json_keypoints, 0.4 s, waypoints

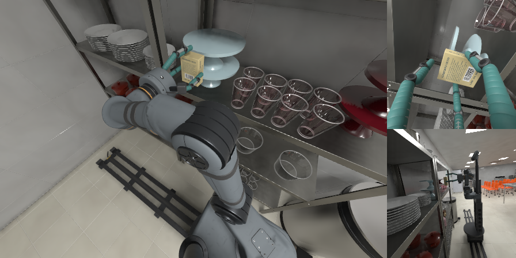R 391 478 1354, 100 -1 -1, -1 -87 -49, 92. Base. Camera 2 209 1602, 49 32 -81, 55 -84 0
{"arm": {"points": [271.3, 478.8, 1354.5, 391.9, 526.3, 1381.3, 390.7, 429.2, 1326.1]}, "base": [0.0, 0.0, 0.000]}

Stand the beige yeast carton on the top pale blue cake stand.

{"arm": {"points": [282.3, 496.1, 1460.5, 402.3, 543.3, 1489.0, 402.3, 447.3, 1434.8]}}
